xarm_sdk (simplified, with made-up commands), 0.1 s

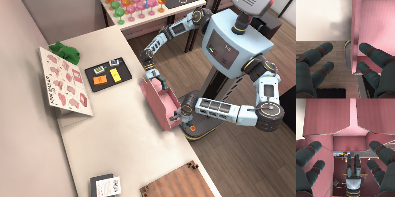R 467 -63 927, 8 81 -58, -100 10 -1, 75, tips 19 -46 131, 19 45 132, -19 46 131, -19 -45 132. L 457 177 925, 0 0 -100, -9 -100 0, 40, tips 19 29 131, 19 -28 131, -19 -28 131, -19 29 131. Base. Camera 836 417 1886, -26 -42 -87, -86 50 2
right.set_servo_cartesian([466.7, -63.1, 927.3, -179.2, 54.8, -95.0])
right.set_gripper_position(568)
right.move_thumb(18.8, -45.6, 131.2)
right.move_index(18.6, 45.3, 131.6)
right.move_middle(-18.6, 45.7, 131.1)
right.move_ring(-18.6, -45.4, 131.6)
left.set_servo_cartesian([456.8, 177.4, 924.8, -180.0, 0.1, -5.1])
left.set_gripper_position(307)
left.move_thumb(18.5, 28.5, 131.2)
left.move_index(18.6, -28.0, 131.0)
left.move_middle(-18.6, -28.1, 131.0)
left.move_ring(-18.6, 28.6, 131.5)
base.move(0.0, 0.0, 0.0)

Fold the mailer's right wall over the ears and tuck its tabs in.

right.set_servo_cartesian([454.1, -80.6, 926.7, -180.2, 55.3, -97.8])
right.set_gripper_position(525)
right.move_thumb(18.8, -40.6, 131.2)
right.move_index(18.6, 41.3, 131.6)
right.move_middle(-18.6, 40.7, 131.1)
right.move_ring(-18.6, -41.4, 131.6)
left.set_servo_cartesian([458.7, 161.4, 929.2, -180.1, -2.8, -4.6])
left.set_gripper_position(366)
left.move_thumb(18.5, 34.5, 131.2)
left.move_index(18.6, -34.0, 131.0)
left.move_middle(-18.6, -34.1, 131.0)
left.move_ring(-18.6, 33.6, 131.5)
base.move(0.0, 0.1, 0.0)
